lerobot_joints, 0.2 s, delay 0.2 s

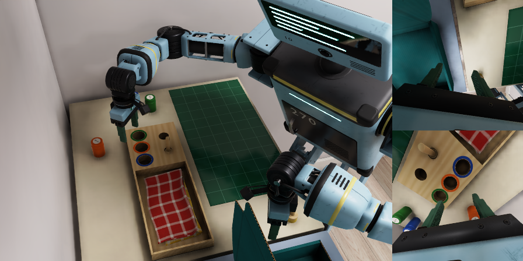R joints 101 70 -66 96 86 -98 92, 492 -457 118, -1 1 -100, 92 38 0, 68. L joints 120 31 -87 111 91 -93 -154, 452 97 129, 1 -1 -100, -81 -59 -1, 69. Torso joints 382. Base. Camera 1044 388 1066, -52 -50 -69, -70 71 1
{"right_j1.pos": 101.4, "right_j2.pos": 70.3, "right_j3.pos": -65.8, "right_j4.pos": 96.0, "right_j5.pos": 85.7, "right_j6.pos": -98.4, "right_j7.pos": 91.7, "right_grip.pos": 62, "left_j1.pos": 119.5, "left_j2.pos": 30.7, "left_j3.pos": -86.6, "left_j4.pos": 111.1, "left_j5.pos": 91.4, "left_j6.pos": -92.9, "left_j7.pos": -153.7, "left_grip.pos": 63, "t1.pos": 382.4, "forward.pos": 0.0, "left.pos": 0.0, "turn_left.pos": 0.0}

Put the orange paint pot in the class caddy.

{"right_j1.pos": 102.5, "right_j2.pos": 61.8, "right_j3.pos": -66.1, "right_j4.pos": 70.9, "right_j5.pos": 79.9, "right_j6.pos": -96.5, "right_j7.pos": 74.5, "right_grip.pos": 62, "left_j1.pos": 119.5, "left_j2.pos": 30.7, "left_j3.pos": -86.6, "left_j4.pos": 111.1, "left_j5.pos": 91.5, "left_j6.pos": -92.9, "left_j7.pos": -153.7, "left_grip.pos": 63, "t1.pos": 382.4, "forward.pos": -0.2, "left.pos": 0.0, "turn_left.pos": 0.0}
